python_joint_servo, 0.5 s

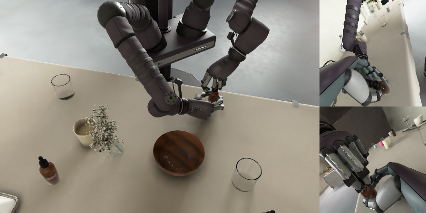R joints 35 44 27 87 45 57 -44, 582 -137 43, -35 86 -36, 92 38 1, 28, tips 17 17 140, 25 60 141, 7 60 141, -9 37 57, -23 36 52. L joints -8 49 38 79 -15 54 -53, 578 -135 91, -1 2 -100, 12 99 2, 32, tips 15 -18 140, 24 -66 141, 6 -65 141, -9 -32 70, -22 -32 62. Torso joints 344. Camera 1112 -700 791, -59 35 -73, 51 86 -1
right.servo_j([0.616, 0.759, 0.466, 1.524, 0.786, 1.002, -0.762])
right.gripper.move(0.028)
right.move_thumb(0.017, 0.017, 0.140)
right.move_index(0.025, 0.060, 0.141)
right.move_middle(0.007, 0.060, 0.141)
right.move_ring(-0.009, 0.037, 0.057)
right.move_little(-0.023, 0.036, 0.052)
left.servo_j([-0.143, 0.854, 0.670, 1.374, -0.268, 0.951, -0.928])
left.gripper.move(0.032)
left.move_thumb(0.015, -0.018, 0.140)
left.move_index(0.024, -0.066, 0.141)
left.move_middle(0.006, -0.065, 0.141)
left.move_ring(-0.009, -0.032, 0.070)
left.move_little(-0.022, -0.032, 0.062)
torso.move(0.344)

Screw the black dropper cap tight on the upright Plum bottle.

right.servo_j([0.613, 0.760, 0.463, 1.524, 0.783, 0.998, -0.759])
right.gripper.move(0.013)
right.move_thumb(0.020, 0.060, 0.125)
right.move_index(0.021, 0.041, 0.133)
right.move_middle(0.005, 0.037, 0.130)
left.servo_j([-0.727, 0.617, -0.078, 1.769, -0.428, 0.357, 0.218])
left.move_thumb(0.015, -0.019, 0.140)
left.move_little(-0.022, -0.032, 0.061)
torso.move(0.343)
